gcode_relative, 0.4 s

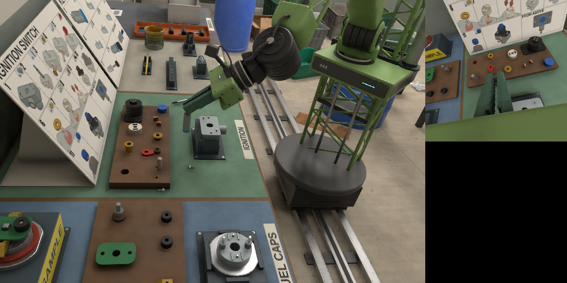R 1076 22 130, 60 -52 -61, -65 -76 1, 7. Base. Camera 1558 520 559, -62 -51 -59, -69 71 11

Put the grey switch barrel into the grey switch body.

G91 G1 X-62.3 Y6.3 Z-0.5 A0.4 B-0.7 C0.5 S0.0
